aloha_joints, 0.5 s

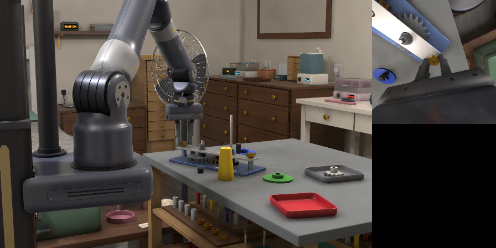R joints -47 45 87 0 47 141, 376 345 63, 0 0 -100, -100 7 0, 28. Torso joints 465. Base. Camera -139 -1289 389, 30 94 -16, 95 -30 -1
[-0.827, 0.794, 1.521, 0.001, 0.820, 2.467, 0.25, 0.465, 0.000, 0.000, 0.000]

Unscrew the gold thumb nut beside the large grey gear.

[-0.828, 0.793, 1.521, -0.001, 0.821, 2.370, 0.00, 0.465, 0.000, 0.000, 0.000]
